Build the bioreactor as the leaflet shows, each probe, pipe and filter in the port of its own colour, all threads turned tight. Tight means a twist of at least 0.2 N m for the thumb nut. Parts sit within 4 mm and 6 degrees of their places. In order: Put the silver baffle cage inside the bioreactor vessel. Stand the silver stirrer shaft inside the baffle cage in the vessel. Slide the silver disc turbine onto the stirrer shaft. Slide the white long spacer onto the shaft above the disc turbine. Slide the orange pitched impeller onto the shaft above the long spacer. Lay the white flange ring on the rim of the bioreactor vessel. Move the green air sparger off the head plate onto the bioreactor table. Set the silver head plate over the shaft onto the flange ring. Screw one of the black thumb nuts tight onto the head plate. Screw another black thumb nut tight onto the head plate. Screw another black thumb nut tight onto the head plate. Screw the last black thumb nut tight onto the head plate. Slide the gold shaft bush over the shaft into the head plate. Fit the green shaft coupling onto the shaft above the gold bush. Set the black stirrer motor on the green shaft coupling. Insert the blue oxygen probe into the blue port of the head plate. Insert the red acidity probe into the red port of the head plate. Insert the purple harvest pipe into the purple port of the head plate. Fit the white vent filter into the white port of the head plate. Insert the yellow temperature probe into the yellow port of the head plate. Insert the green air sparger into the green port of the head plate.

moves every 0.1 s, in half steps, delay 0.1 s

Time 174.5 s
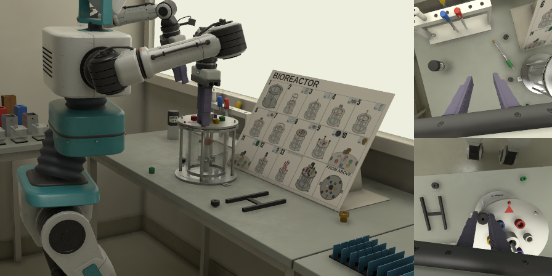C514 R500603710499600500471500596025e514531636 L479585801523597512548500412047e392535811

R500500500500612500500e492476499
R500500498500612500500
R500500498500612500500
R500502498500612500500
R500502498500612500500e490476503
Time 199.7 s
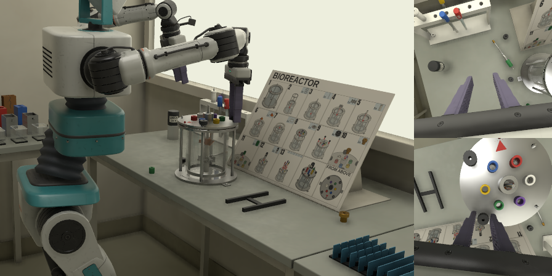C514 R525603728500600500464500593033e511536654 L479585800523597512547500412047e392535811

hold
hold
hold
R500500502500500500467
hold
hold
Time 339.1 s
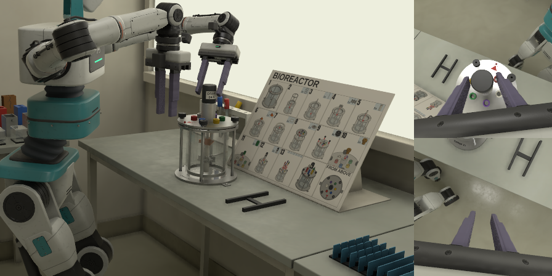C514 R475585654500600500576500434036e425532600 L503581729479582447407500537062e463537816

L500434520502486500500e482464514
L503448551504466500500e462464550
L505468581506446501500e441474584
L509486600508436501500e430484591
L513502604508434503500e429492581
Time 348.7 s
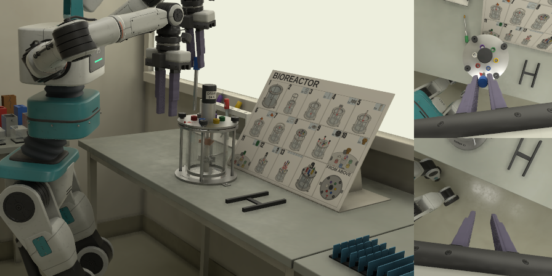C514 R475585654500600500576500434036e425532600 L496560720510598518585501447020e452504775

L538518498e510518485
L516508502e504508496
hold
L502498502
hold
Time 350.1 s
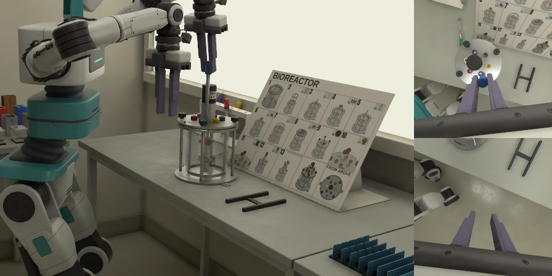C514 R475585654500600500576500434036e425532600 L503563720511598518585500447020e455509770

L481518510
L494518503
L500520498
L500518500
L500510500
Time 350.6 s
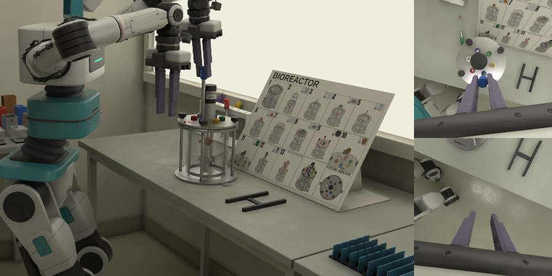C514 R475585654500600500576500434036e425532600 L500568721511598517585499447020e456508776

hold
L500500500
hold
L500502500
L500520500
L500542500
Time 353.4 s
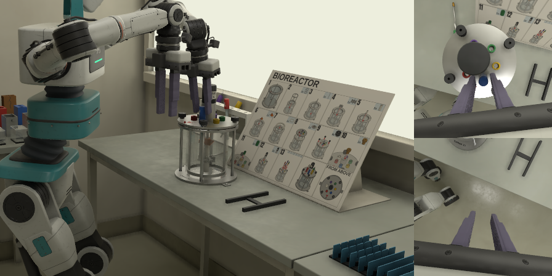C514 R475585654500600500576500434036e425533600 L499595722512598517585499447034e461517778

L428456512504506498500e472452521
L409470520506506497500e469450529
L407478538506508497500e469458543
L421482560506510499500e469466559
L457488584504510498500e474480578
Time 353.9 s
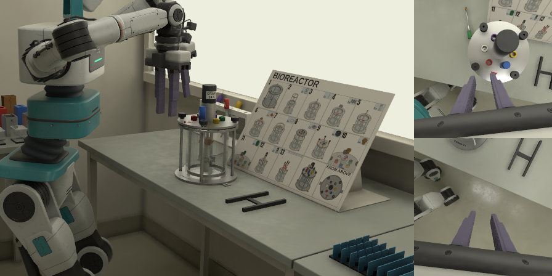C514 R475585653500600500576500434036e425532600 L480584727516597520582498442034e454505786

L489494601504508498500e478494590
L510498608506508499500
L518500609506508499500
L520500609506506497500
L520500609506506497500
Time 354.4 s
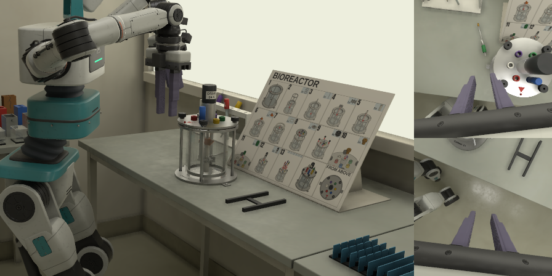C514 R475585654500600500576500434036e425532600 L476582754521595522576499435034e447504811

L520500609506508497500e458526588
L523500607504508496500e453530585
L523498607504508496500e451538581
L523500607506508497500e452544575
L527504605506508497500e453548565
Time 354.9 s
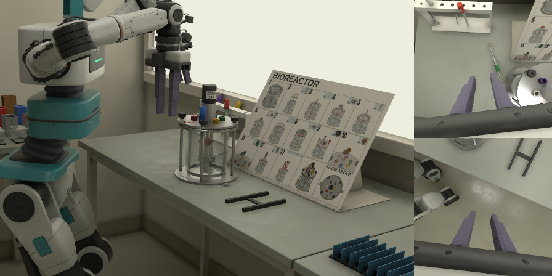C514 R475585654500600500576500434036e425532600 L482582783526594524571498429034e435513836

L535506602506506497500e456550558
L544512599507506495500e463550546
L552518594507508495500e470546537
L563524587505508494500e479540526
L570528582505508494500e492540517
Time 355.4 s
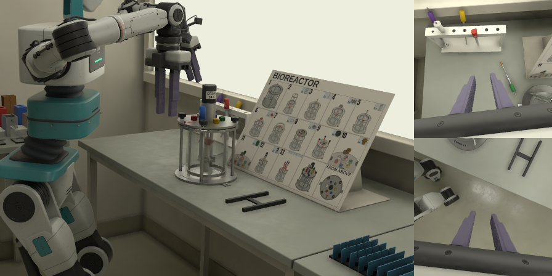C514 R475585654500600500576500434036e425532600 L492585811531592526565499424034e423527852

L574532574505508494500e505538511
L579534569505508494500
L581536567505508494500
L579534565505508492500
L569528554505506494500
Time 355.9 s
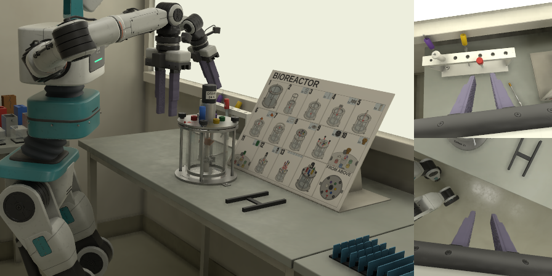C514 R475585654500600500576500434036e425532600 L512594832536590526559500419034e424535854

L552522540503504494500
L530510519
L512502505502502498500
hold
hold
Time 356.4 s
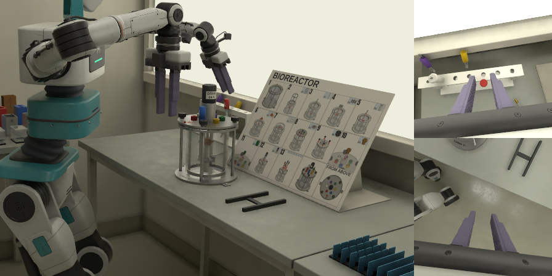C514 R475585654500600500576500434036e425532600 L524599841540588527556500417034e428537853

hold
L500500500
L500510500
L498528502
L498542504
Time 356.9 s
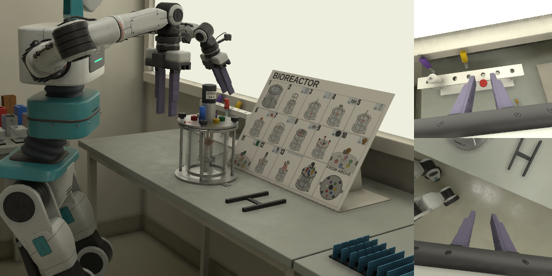C514 R475585654500600500576500434036e425532600 L524600841540588527556500417034e428537853

L500546502
L500544500
L500542500
L500532500
hold
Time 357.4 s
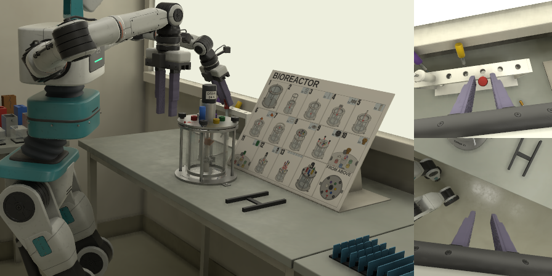C514 R475585654500600500576500434036e425532600 L523612842540588527556500417034e429541853

hold
L500500500
L500500500
L500500500498500500466
hold
hold
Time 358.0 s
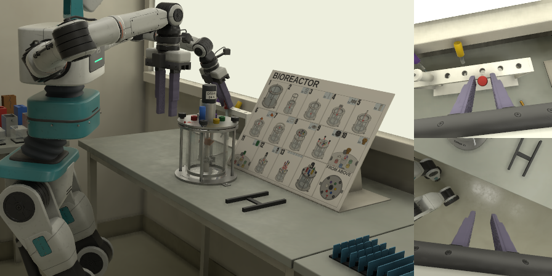C514 R475585654500600500576500434036e425532600 L523613842540588526556500417034e429542853

hold
hold
hold
L492492495
L481478488
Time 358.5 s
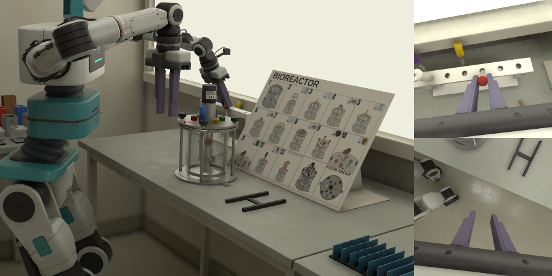C514 R475585654500600500576500434036e425532600 L523613842540588526556499417020e428542853

L473462471500502500500
L467454448500508500500
L465450430500512502500
L466450420500514502500
L467448414500516504500
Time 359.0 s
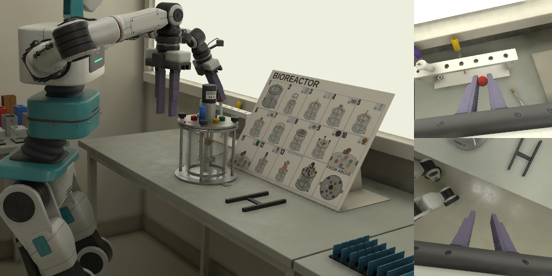C514 R475585654500600500576500434036e425532600 L516603831541588524551499414020e425540855

L467448412500518504500
L467448414500518502500e512466485
L467448414498516502500
L467448414498516504500
L467448414500518504500
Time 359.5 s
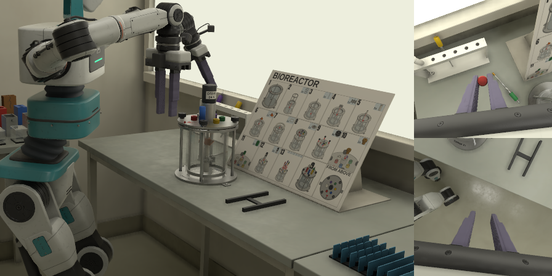C514 R475585654500600500576500434036e425532600 L507588807543589517537500407020e428533852

L467448414500518502500
L467448414498516502500e518454468
L465450414498516502500e516450464
L465448414498518502500
L467450414500518502500
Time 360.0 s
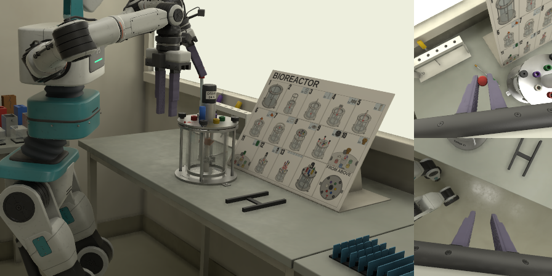C514 R475585654500600500576500434036e425532600 L497574783543590510522500402020e433521843

L471450412500518502500
L476456409498518504500
L482464404498518504500e523458438
L493474399500518502500
L505484396500518500500
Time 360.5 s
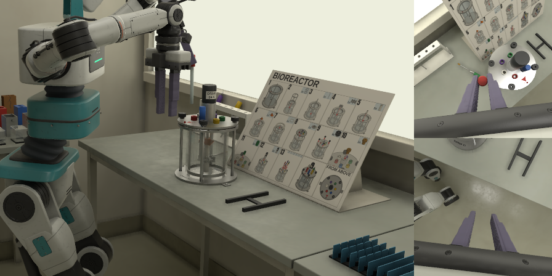C514 R475585654500600500576500434036e425532600 L489561758542591502505500400020e440509828

L513492397498518502500
L517498397498518502500e533488421
L518506411498514500500e526492430
L513518439498510500500
L507518469
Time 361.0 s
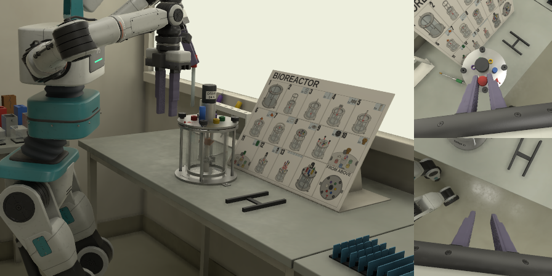C514 R475585654500600500576500434036e425532600 L492560730540592496489500401020e449504806

L503508490
hold
hold
L502510516502500500500
L505520529502500502500
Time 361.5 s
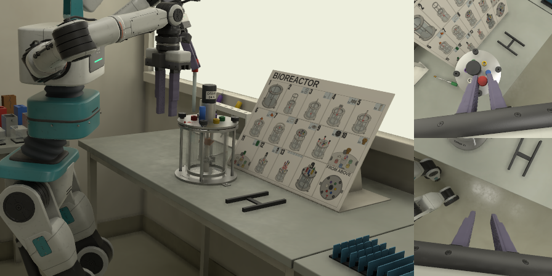C514 R475585654500600500576500434036e425532600 L493562726540591494487499401020e451505804

L504522521
L501520508
L500518500
L498518498
hold
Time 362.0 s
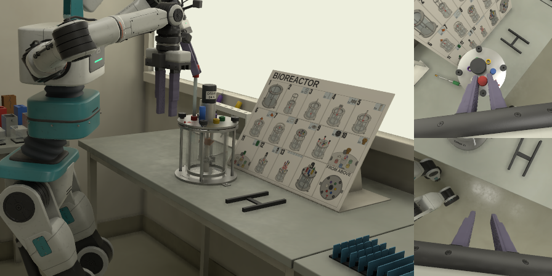C514 R475585654500600500576500434036e425532600 L494568730539592495487500401020e452508807

L500502500
hold
hold
L500522500
L500544500e508510501
L500560500e510514501
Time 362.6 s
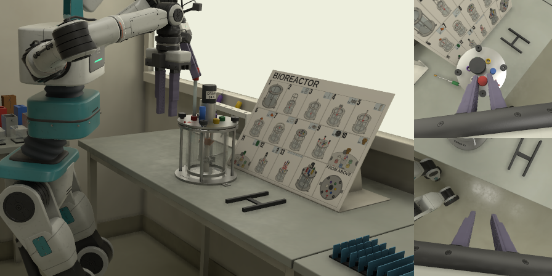C514 R475585654500600500576500434036e425532600 L494571730539592495487500401020e453509807

L500568500e514520500
L500572500
L498570500
L498564500
L500558500
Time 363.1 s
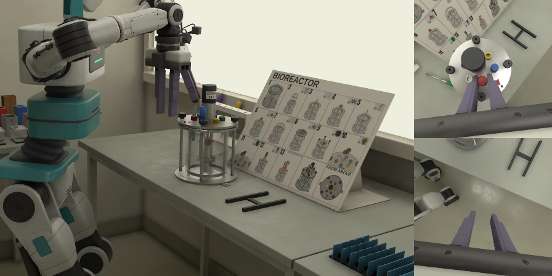C514 R475585654500600500576500434036e425532600 L494589730539592495487500401020e457514807

L500544500
L500530500
L498514500
hold
L500508500
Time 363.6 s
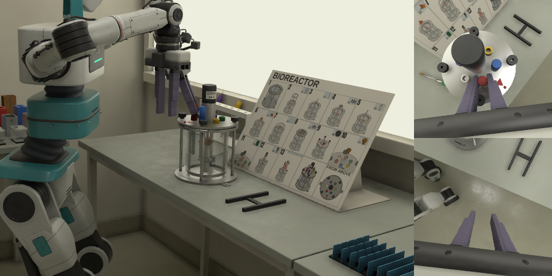C514 R475585654500600500576500434036e425532600 L494599730540592494487500401020e459519806

hold
L500508500500500502514
hold
hold
hold
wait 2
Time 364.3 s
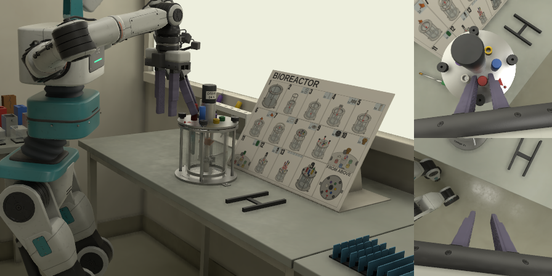C514 R475585654500600500576500434036e425532600 L494600730539592495487500401034e460519806

L500494500e496490498
L500476500
L500454504
L496440518500498500500
L492440537500496500500
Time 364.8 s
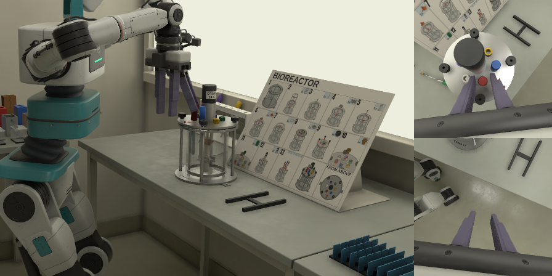C514 R475585654500600500576500434036e425532600 L494595730539592494487500401034e458516807

L487452567502492502500
L484466589502488504500e456492574
L483472599500486502500
L483474601500488502500
L485478603502488504500
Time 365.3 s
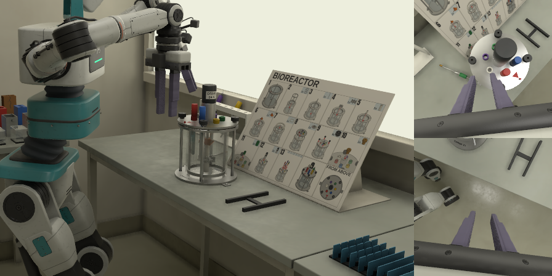C514 R475585654500600500576500434036e425533600 L490582749538592497495499400034e447514824

L491480604502486504500
L497484604502486504500e445524564
L499490604502486502500e443528558
L505494605502486502500e448536553
L511496606502486504500
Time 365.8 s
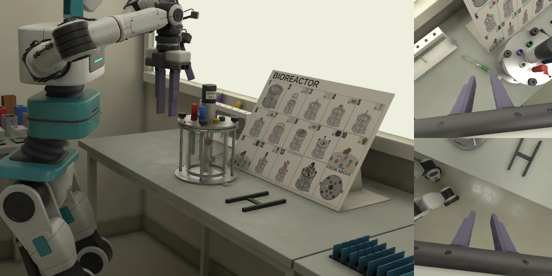C514 R475585654500600500576500434036e425532600 L488577778536593502507499400034e432522844

L513498604502486504500
L513500604502486502500
L515502604502486502500
L515502604502488502500
L515502604502488502500
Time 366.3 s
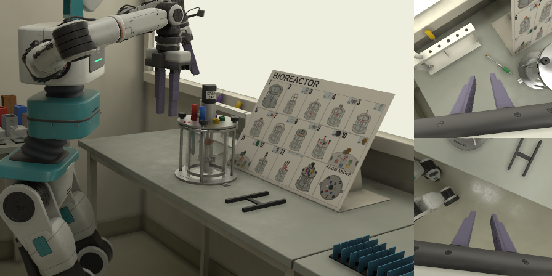C514 R475585654500600500576500434036e425532600 L491577807532594506520499402034e420534855

L517504602502486502500e470522515
L519510601500486502500e477516510
L523514599500486502500
L525520599502486502500
L526526597502486502500
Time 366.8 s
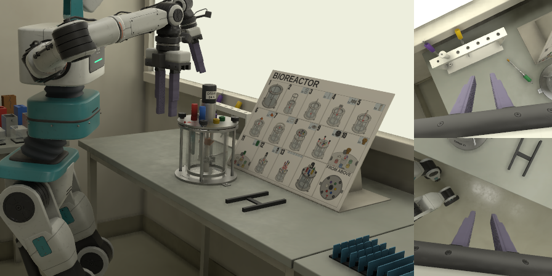C514 R475585654500600500576500434036e425533600 L496579835529595509532499405034e413541859

L528530596500486500500
L532532594500488500500
L532536594502488502500
L534536592502486502500e525488491
L535536590500486500500e529488489
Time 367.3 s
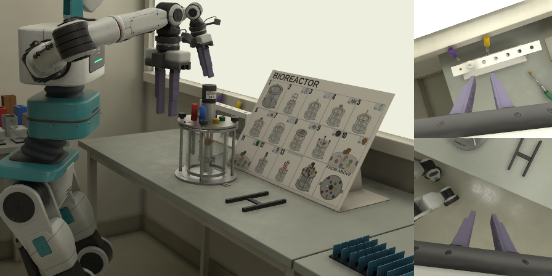C514 R475585654500600500576500434036e425533600 L504588862525596512543500410034e415543859

L535534590500488500500e540490484
L535538590502488500500e553490480
L535534586502486500500
L530528574500488500500
L524522553500492500500
